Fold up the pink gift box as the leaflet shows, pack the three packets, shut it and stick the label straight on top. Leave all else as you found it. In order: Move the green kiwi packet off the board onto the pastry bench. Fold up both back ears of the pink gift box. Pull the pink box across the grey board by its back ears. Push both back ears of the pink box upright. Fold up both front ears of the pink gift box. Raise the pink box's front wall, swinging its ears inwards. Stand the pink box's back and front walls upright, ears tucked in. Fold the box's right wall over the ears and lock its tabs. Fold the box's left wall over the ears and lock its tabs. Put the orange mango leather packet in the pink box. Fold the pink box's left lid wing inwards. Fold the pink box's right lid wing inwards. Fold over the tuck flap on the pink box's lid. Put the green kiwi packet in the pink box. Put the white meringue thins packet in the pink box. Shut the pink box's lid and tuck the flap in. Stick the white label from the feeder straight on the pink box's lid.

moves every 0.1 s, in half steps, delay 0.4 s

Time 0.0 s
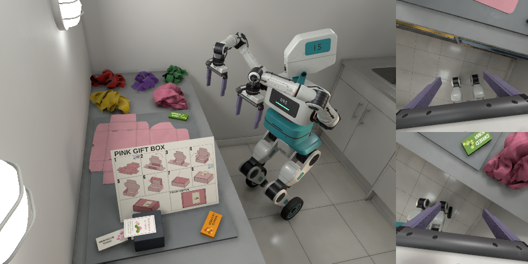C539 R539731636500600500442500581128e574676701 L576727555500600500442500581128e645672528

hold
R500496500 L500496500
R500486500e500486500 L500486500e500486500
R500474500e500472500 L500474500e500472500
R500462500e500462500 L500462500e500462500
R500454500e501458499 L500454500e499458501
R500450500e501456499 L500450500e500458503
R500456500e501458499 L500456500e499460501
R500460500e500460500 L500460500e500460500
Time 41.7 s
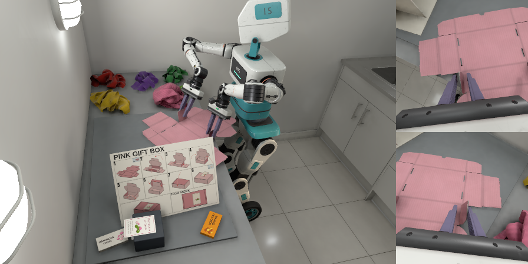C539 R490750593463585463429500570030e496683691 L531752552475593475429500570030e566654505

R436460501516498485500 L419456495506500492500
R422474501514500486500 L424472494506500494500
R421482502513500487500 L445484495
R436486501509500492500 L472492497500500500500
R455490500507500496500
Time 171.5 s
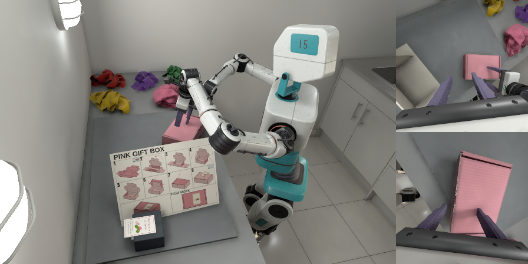C539 R510746560480598508408478534092e567674616 L489697511482595526524478595060e530653428

L456476381506458506500e539518448
L454486377506456506500e536526451
L454490377504458507500e530530456
L454492377504458507500e527530462
L456494375504458507500e524530468
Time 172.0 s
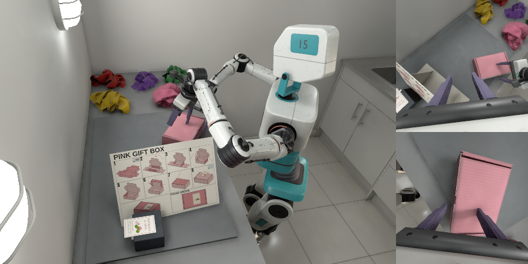C539 R510746560480598508408478534092e567674616 L483685492466591526539488591060e538656415

L459502375506460506500e524532471
L464516378510470504500e529544466
L469528382516482504500e536556462
L471542388521494504500e541564462
L477554394524502507500
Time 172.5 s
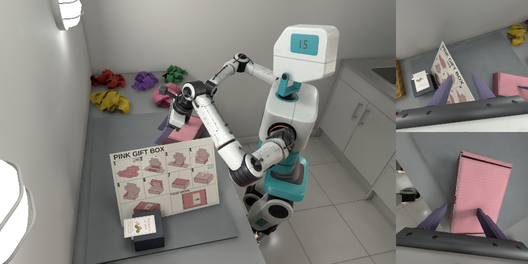C539 R510746560480598508408478534092e567674616 L471681458452587515501484599060e547664403

L480560397524506507500
L481560398524506504500
L480558399524506504500
L480560399525506506500
L481570404525506506500
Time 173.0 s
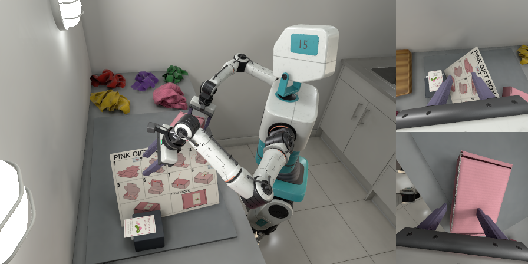C539 R510746560480598508408478534092e567674616 L463690427447582522489467594060e557680394

L481580415524504504500
L482596439518502504500
L485606459513502504500
L489592474508502503500
L490568487506500503500
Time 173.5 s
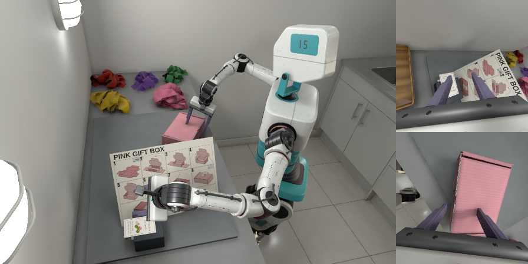C539 R510746560480598508408478534092e567674616 L458707399446571545497445583060e561686391

L493536496
L496512499
hold
L499500501501500499500
R500508500 L497500503
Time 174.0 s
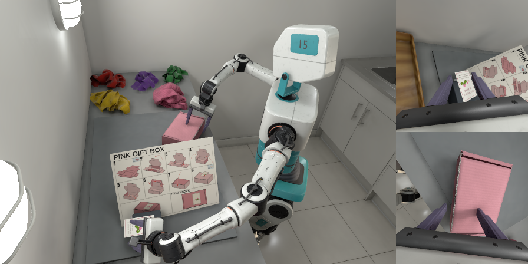C539 R510746560480598508408478534092e567674616 L455731389445562555501434575060e554686395

hold
R499508499 L497502500
R499508501 L491508508
L483518517497500500500
L480522520496502499500
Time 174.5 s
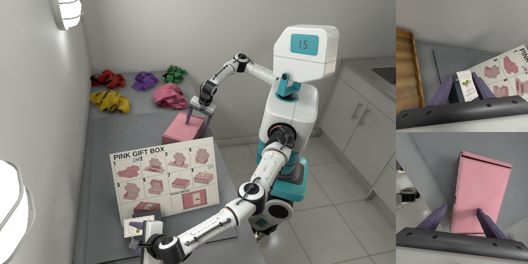C539 R510746560480598508408478533092e567674616 L455732389445562555501434575060e553686395

L481520518
L481520518
R499508499 L483520517499500499500
Re497502497 L483520517e490512507
L481520515e489514508
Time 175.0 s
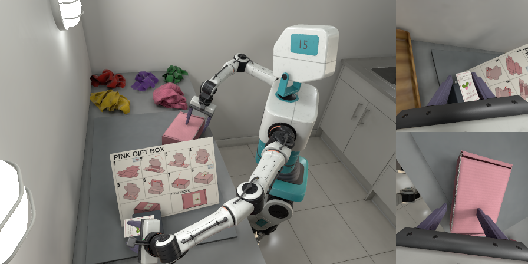C539 R510746560480598508408478533092e567674616 L452735392445563555501435576060e551686396

L483520514e487510510
Re497506500 L483518514e490510507
L490512510
hold
hold
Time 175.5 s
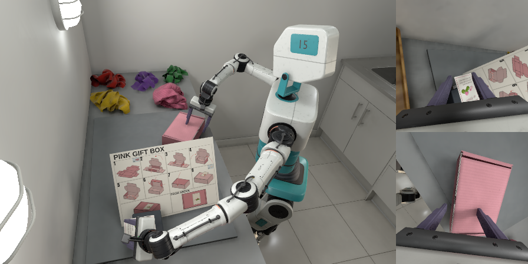C539 R510746560479598508408478533092e567674616 L448741396446564555501435576060e548688398

L497502500500500500460
L497502500500500500460
L499502501500500500460
L500500500500500500460
L500500500500500500463
hold
